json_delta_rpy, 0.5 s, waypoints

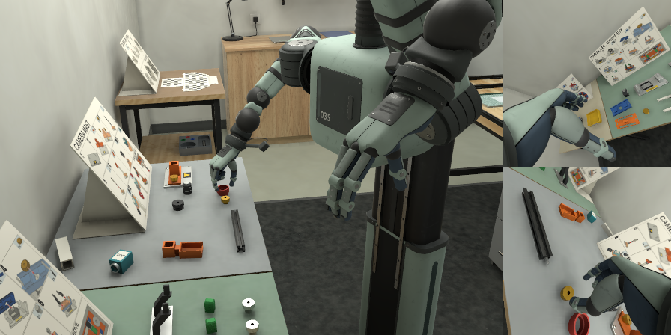R 209 -402 59, 1 0 -100, 100 10 0, 23, tips 12 15 104, 12 64 105, 5 36 62, -8 34 55. L 396 396 442, 0 0 -100, -100 0 0, 81, tips 13 10 103, 18 -89 104, 3 -89 105, -11 -90 102. Base. Camera 750 775 710, -43 -80 -42, -87 49 -3

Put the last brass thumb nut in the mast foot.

{"right": {"position": {"x": 0.6, "y": -1.7, "z": -42.5}, "rotation": {"roll": 0.2, "pitch": -0.5, "yaw": 0.0}, "thumb": {"thumb_x": 0.1, "thumb_y": -0.2, "thumb_z": 0.0}, "index": {"index_x": -0.2, "index_y": 0.1, "index_z": 0.0}, "middle": {"middle_x": -0.1, "middle_y": 0.0, "middle_z": 0.1}, "ring": {"ring_x": -0.1, "ring_y": 0.7, "ring_z": -0.4}}, "left": {"position": {"x": 0.7, "y": 0.1, "z": -0.3}}, "base": {"forward": -0.1, "left": 0.1, "turn_left": 0.0}}
